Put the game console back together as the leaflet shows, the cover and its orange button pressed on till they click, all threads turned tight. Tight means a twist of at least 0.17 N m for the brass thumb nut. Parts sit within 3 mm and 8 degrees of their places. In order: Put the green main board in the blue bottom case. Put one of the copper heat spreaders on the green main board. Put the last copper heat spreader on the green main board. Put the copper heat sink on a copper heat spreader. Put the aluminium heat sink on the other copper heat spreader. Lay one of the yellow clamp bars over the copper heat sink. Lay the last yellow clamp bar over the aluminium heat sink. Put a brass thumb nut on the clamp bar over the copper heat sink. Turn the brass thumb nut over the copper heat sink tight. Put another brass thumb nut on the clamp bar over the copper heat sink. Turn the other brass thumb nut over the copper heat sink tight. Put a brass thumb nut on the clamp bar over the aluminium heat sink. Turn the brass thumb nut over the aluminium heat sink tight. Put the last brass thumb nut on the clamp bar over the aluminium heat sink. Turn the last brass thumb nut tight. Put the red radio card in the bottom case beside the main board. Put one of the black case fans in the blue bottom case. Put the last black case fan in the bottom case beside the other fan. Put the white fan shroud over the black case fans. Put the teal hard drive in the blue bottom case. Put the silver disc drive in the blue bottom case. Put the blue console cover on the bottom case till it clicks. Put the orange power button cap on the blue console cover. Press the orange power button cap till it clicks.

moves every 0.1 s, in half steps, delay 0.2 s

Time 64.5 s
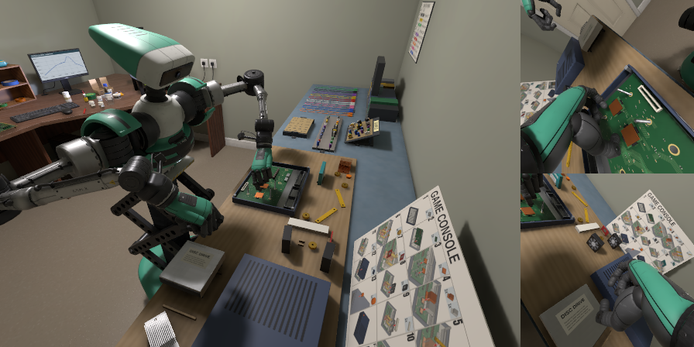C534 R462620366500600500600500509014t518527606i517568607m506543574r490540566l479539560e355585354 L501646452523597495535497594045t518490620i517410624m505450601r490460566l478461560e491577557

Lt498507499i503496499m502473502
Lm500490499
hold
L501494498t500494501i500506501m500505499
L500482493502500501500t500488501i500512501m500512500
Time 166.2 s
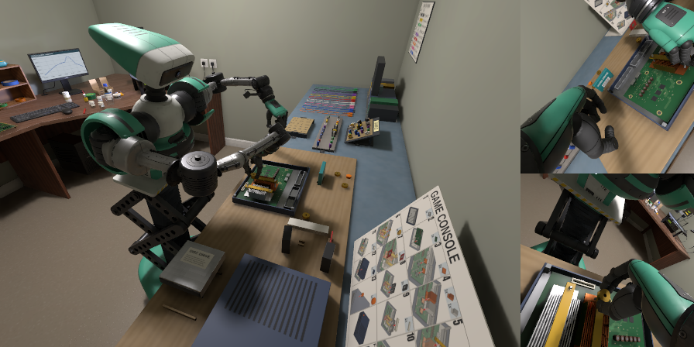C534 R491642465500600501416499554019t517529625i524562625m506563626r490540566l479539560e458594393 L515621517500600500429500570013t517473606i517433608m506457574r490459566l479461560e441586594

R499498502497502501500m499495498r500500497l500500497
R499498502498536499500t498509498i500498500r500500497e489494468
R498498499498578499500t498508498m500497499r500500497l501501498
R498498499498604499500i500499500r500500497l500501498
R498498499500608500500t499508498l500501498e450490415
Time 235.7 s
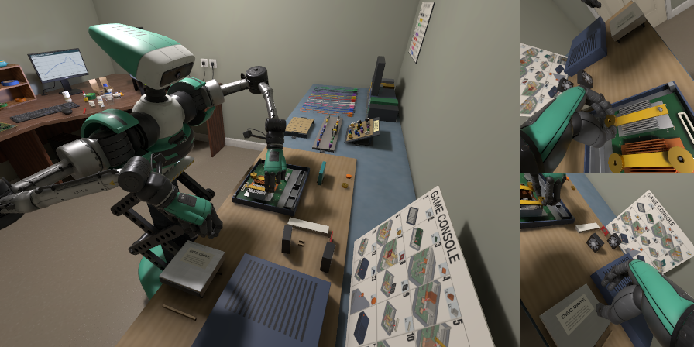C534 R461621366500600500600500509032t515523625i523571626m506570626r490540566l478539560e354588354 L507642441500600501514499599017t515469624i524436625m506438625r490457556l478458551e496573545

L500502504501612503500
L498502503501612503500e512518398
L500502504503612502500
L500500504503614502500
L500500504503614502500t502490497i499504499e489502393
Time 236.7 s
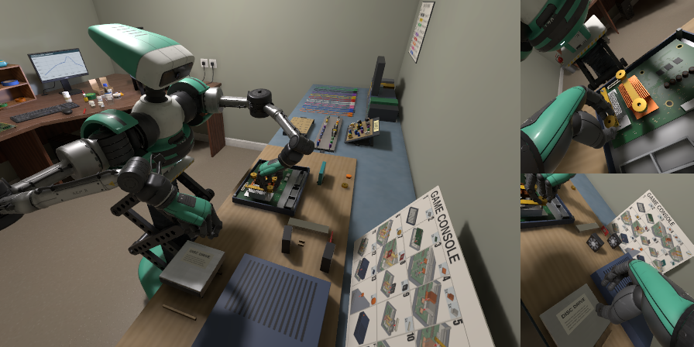C534 R461621366500600500600500509032t515523625i523571626m506570626r490540566l478539560e354588354 L506641441499600500594501467018t514471624i524437625m506438625r490457556l478458551e499584505

L501500503500384500500t500502500i500497500m500498500e510496608
L500498500499382502500t501505500i500495500m500495500r500502502l500501501
L500496500497384501500m500495499r500501504l501502505e494484613
L498496499498384499500t502503500r500503505l500501504
L497496501497382501500m500499500r500501506l500500504e479462594
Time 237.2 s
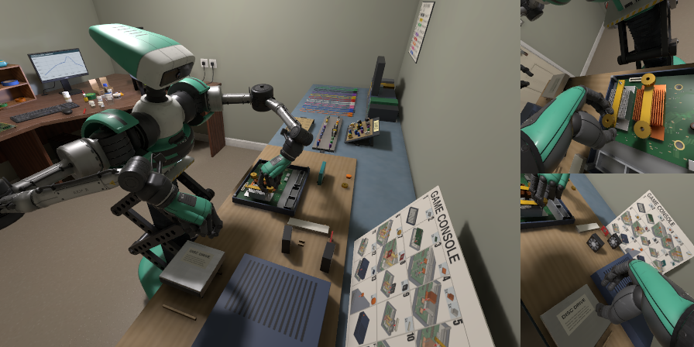C534 R461621366500600500600500509032t515523625i523571626m506570626r490540566l478539560e354588354 L507642442500600502590499543026t513473624i524433625m506432626r490458557l478459551e501584524

L496496500496390500500m500501500l500501504e476446572
L497496498496406500500r500499503l501501504e477432542
L497496498497418501500r500500502
L497496498497426501500r500500502
L496498500497430501500e489460496
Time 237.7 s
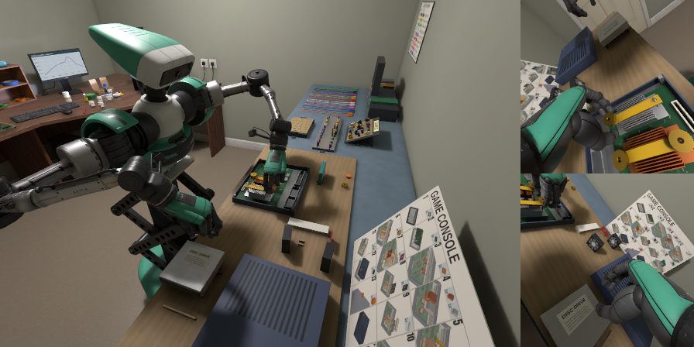C534 R461620366500600500600500509032t515523625i523571626m506570626r490540566l478539560e354588354 L507642442500600502516498599031t515476624i524430625m506430625r490460564l478461558e496572544

L496498500499432502500e498494499
L498498499500430500500
L501498498501420498500
L500496496499410497500
L498498496499398497500e513490431
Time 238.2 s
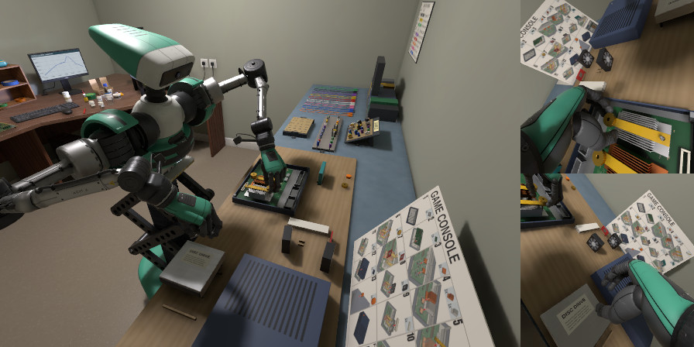C534 R461621366500600500600500509032t515523625i523571626m506570626r490540566l478539560e354588354 L506642442498600502453498588031t515476624i524430625m506430625r490460566l479461559e494564543

L499498497501390498500
L499500497501386498500e507492393
L499500497500386500500
L498500499503386499500e498508394
L498502499502384501500
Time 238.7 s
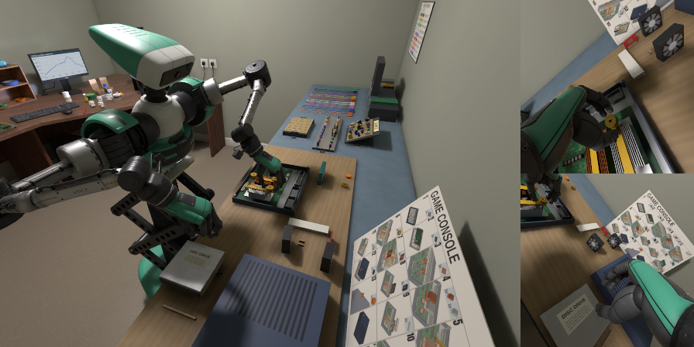C534 R461620366500600500600500509032t515523625i523571626m506570626r490540566l478539560e354588354 L506642442499600500404499527031t515476624i524430625m506430625r490460566l479461559e497562525

L498500499502384501500t500494500i500506500m500506500e491524413
L498500499502386501500t500489500i500511500m500511500
L498500499503414502500t500497500i500501500m500501500
L497502501503458502500t501494498i499501499m500500499r500500498l500500499
Lt503490497i499502498m500502498r500500497l500500497
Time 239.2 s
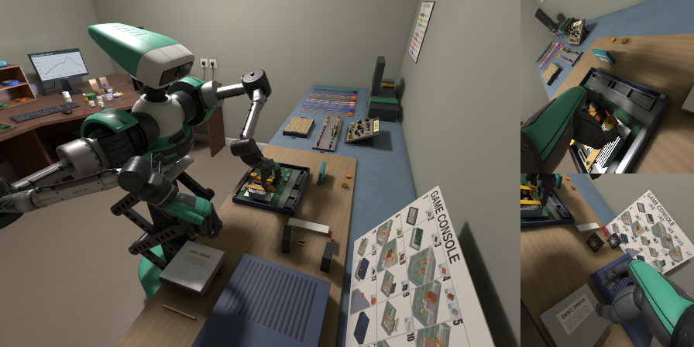C534 R461620366500600500600500509032t515523625i523571626m506570626r490540566l478539560e354588354 L507642441500600500435500424021t514472625i524436626m506436625r490460566l479461559e495567502

Lt502489497i499504499r500500497l501500497
Lt502488497i500505499m500504499r500500497
L501500503500528500500r500500497l501499498
L501500503499572502500r500500497l500500498e505474538
L501498503499604502500r500500497l500500498
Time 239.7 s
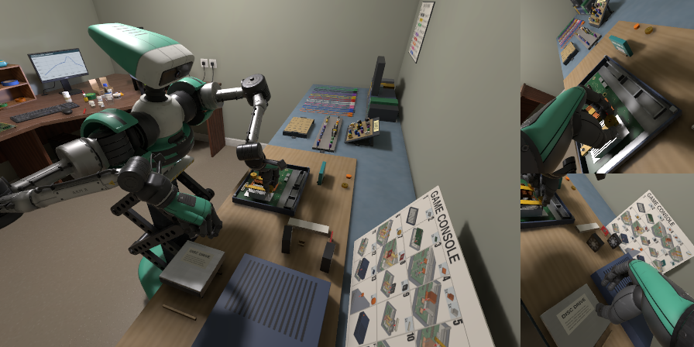C534 R461621366500600500600500509032t515523625i523571626m506570626r490540566l478539560e354588354 L506642441499600501450500414018t514470624i523437625m506437624r490460563l479461556e495570499

L501498503499614502500r500500497l500500498e508468577
L501498503500616500500l500499498
L499498502500614500500t500488497i499506499r500499498l500499498e503482597
L499500502499614502500
L502498501499616502500e494502605
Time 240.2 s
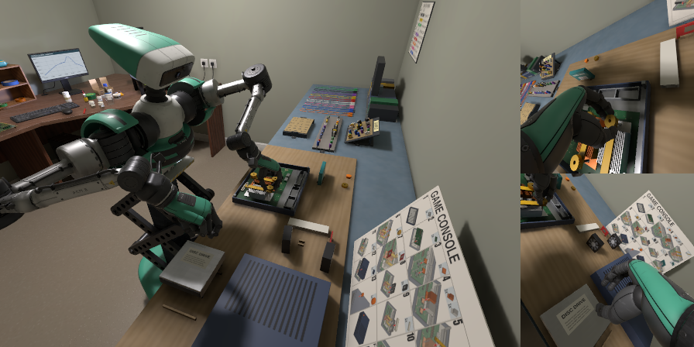C534 R461620366501600500600499509032t515523625i523571626m506570626r490540566l478539560e354588354 L506642441499600501402499480017t515470624i524437625m506438624r490460558l479460553e497563515

L501500503499614502500i499507498m500504499r499499499l500499499
L499500502499612502500e486506587
L499500502497604501500e484496558
L499500502497588501500r500498499
L499500502497576501500
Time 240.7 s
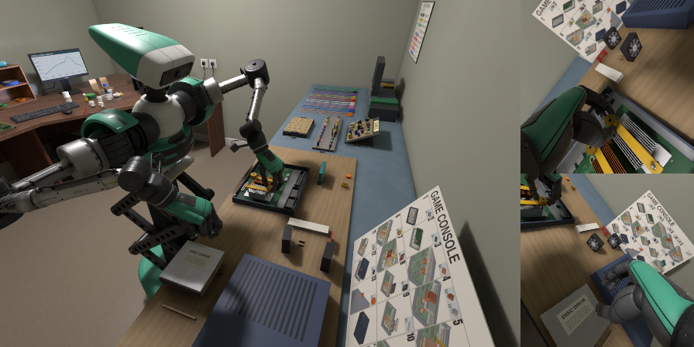C534 R461620366500600500600500509032t515523625i523571626m506570626r490540566l478539560e354588354 L506642442499600502431497573017t515468624i524436626m506437625r490458557l478459551e495563539

L500500500499572502500e508552521
L502500501499574502500
L501500503499576502500
L501500503499582502500
L500502500499596502500
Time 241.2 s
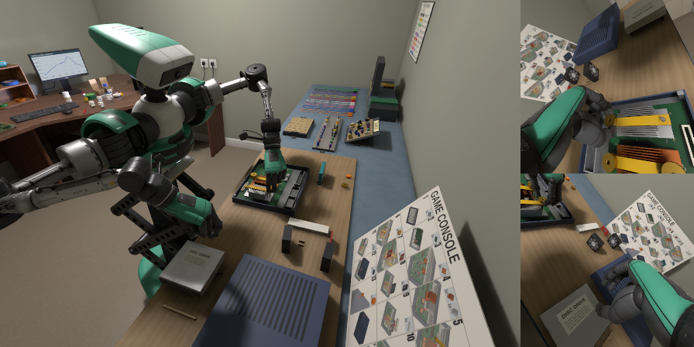C534 R461621366500600500600500509032t515523625i523571626m506570626r490540566l478539560e354588354 L507642442499600502496498600017t515468624i524436625m506437625r490457556l478458551e495571545

L500502500501608503500e520544431
L500500500501614503500
L499500502501614503500e514520394
L499502502501614503500
L499500502500614500500e498504390
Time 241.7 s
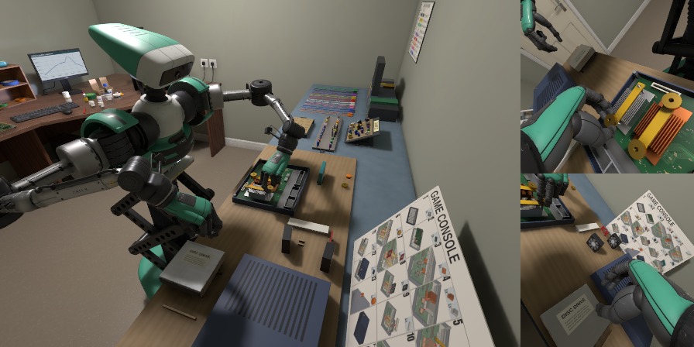C534 R461620366500600500600500509032t515523625i523571626m506570626r490540566l478539560e354588354 L507642441499600501575500567017t514468624i524436626m506436625r490457556l478458551e500583532

L499500502501614498500
L499500502501598498500t501493498i499504499m500503499
L499500502503558499500t500499500i500501500m500501500
L500500504503504499500t500501500i500499500m500499500e499494495
L500502504501444498500i500498500m500498500e510496543
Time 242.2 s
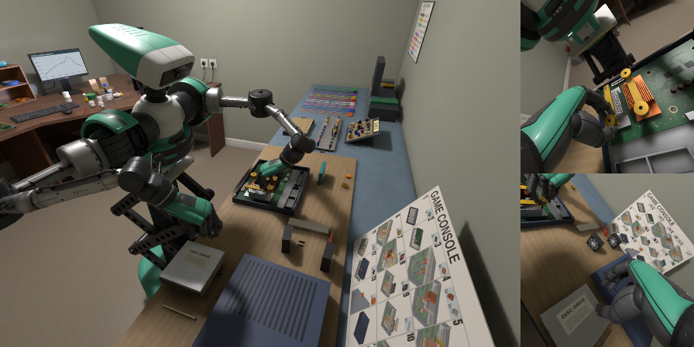C534 R461621366500600500600500509032t515523625i523571626m506570626r490540566l478539560e354588354 L507642441499600500597501474017t513469624i524437625m506437625r490457556l478458551e499586506

L501502503500404500500t500501500i500497500m500497500
L501500503500386500500t501501500i500496500m500497500e511498604
L501498503498384499500t501505500i500495500m500495500r500502502l500501502
L500496500498384499500m500495500r500501504l500501503e496484614
L498496499497384501500t501503500m500497500r500502507l501502506
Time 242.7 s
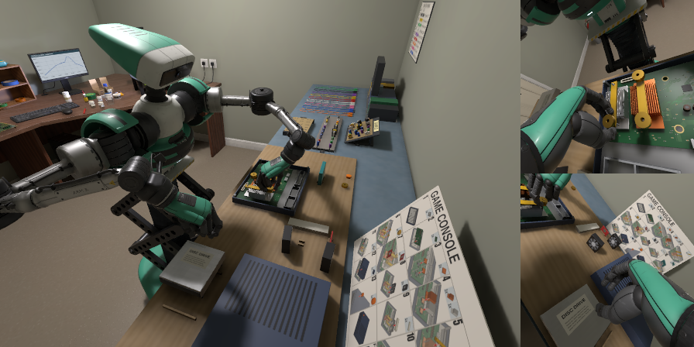C534 R461620366500600500600500509032t515523625i523571626m506570626r490540566l478539560e354588354 L507642442499600502598500521023t513471624i524433625m506433625r490457556l478458551e501585518

L498496499498384499500m500501500l500500504e481466595
L497494501497390498500t501501500r500500503l500500502e477446575
L497494501496404500500m500501500r500500502l500500502e478434545
L496496500496418500500r500500502
L497496498497426501500r500501503
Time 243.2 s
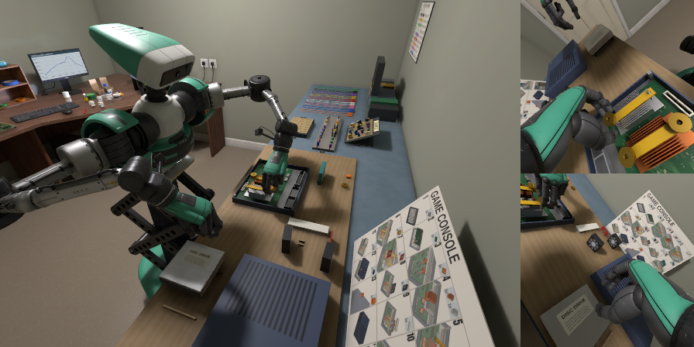C534 R461620366500600500600500509032t515523625i523571626m506570626r490540566l478539560e354588354 L507642442500600503533497594031t514476624i524430625m506430625r490459563l478460556e498577542

L497498498498428499500l501500501e491466504
L497498498498428499500e501500503
L498498499500426500500l500500501
L500496500500418500500l500501501
L499498497499408497500e512490449
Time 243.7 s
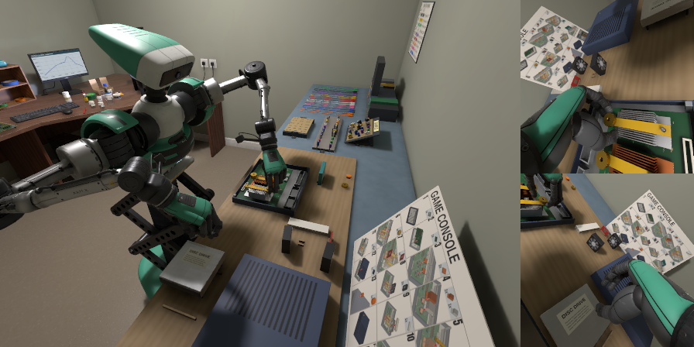C534 R461621366500600500600500509032t515523625i523571626m506570626r490540566l478539560e354588354 L506642442499600502472498596031t515476624i524430625m506430625r490460566l479460558e495567545

L498498496499398497500
L498498496501390498500e514488406
L499500497500386500500
L499500497501384498500e503500388
L498500499503384499500
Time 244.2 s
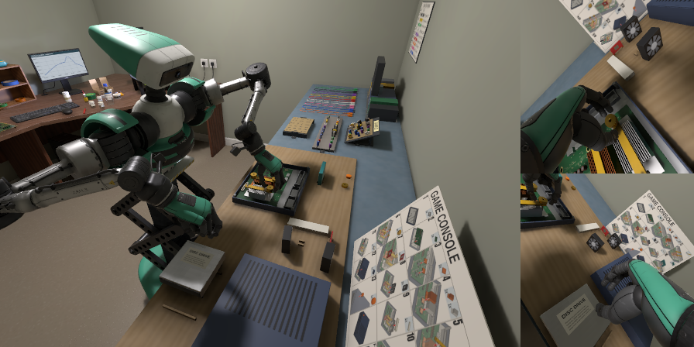C534 R461620366500600500600500509032t515523625i523571626m506570626r490540566l478539560e354588354 L506642442499600500407499536031t515476624i524430625m506430625r490460566l479461560e497566531

L498500499503386502500t500499500i500501500m500501500e493518401
L498500499502386501500t500494500i500507500m500506500
L497502501502388501500t500489500i500512500m500511500e486518422
L496500500502418501500t500496499i500502499m500502499r500500499e485502447
L497498501502462501500t501492498i499502499m500501499r500500497l500499498
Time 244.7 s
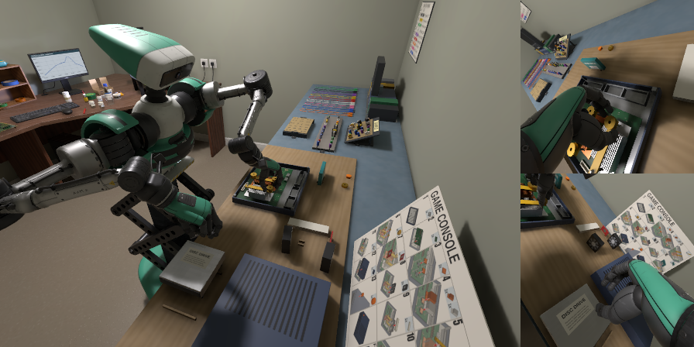C534 R461621366500600500600500509032t515523625i523571626m506570626r490540566l478539560e354588354 L507642441500600500421499438028t515475624i524432626m506432625r490460566l479461560e497569506

Lt503488496i499503498m500503497l501500497
Lt502490497r500500497l501499497
Lt502489497i499506498m500504499r500500497l501499497
L502498501500532500500r500500497
L501498503500576500500i499505499r500500497l500500498e504472540
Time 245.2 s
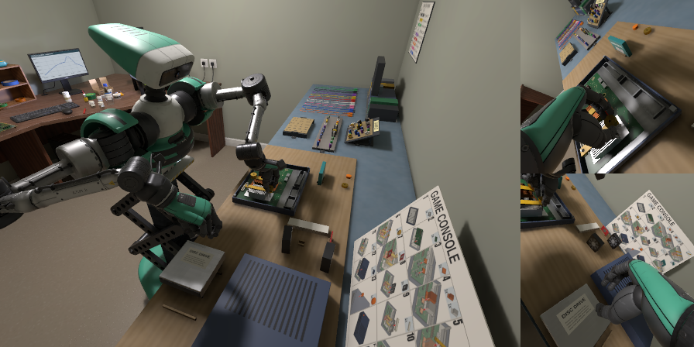C534 R461621366500600500600500509032t515523625i523571626m506570626r490540566l478539560e354588354 L506642441499600501449500414018t514469624i524436625m506437623r490460563l479461557e495570499

L499498502499606502500r500500497l500500498
L499498502499614502500l500500498
L499500502500614500500t500488497i500506498r500499498l500499498e505476589
L499498502500614500500
L499498502500614500500e499494608
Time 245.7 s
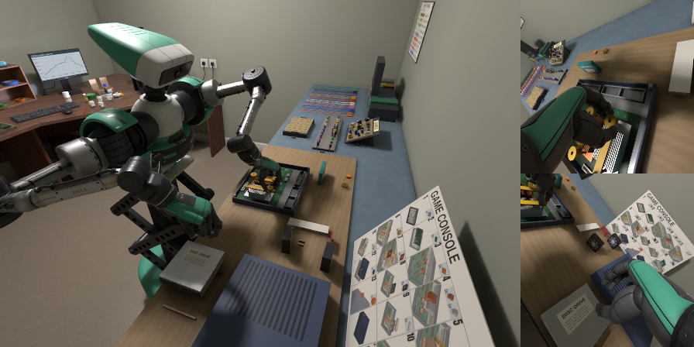C534 R461620366500600500600500509032t515523625i523571626m506570626r490540566l478539560e354587354 L506642441499600500407499464017t516469624i523436625m506438624r490460559l479460553e497564511

L501498503499614502500t500489497m500503499r499499499l500499499
L501500503499612502500e489508598
L499500502499610502500e485502577
L499500502499598502500r500499499e486496552
L501500503499582502500
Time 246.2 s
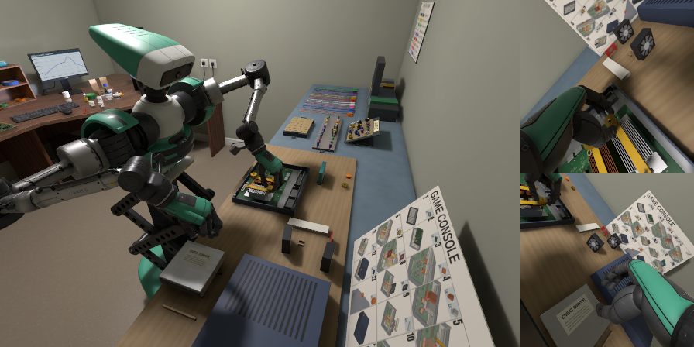C534 R461620366500600500600500509032t515523625i523571626m506570626r490540566l478539560e354588354 L506642442499600502421498561017t516469624i524436625m506438624r490458557l478458551e496563536

L501498503499572502500t499491497i498508498m500505498r500499499
L502500501499570502500e508544518
L502500501499570502500
L501500503498574503500
L501500503498582503500
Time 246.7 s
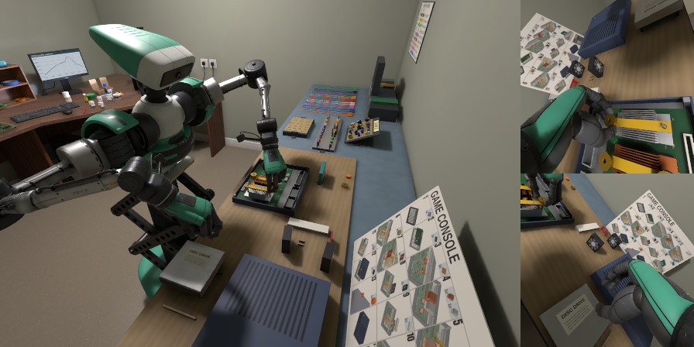C534 R461621366501600500600500509032t515523625i523571626m506570626r490540566l478539560e354588354 L507642442500600502484498599017t515468624i524436625m506437624r490457556l478458551e495567544

L501500503501596503500
L502500501501606503500e520546431
L500500500501612503500
L500500500501614503500e513520396
L499500502502616504500
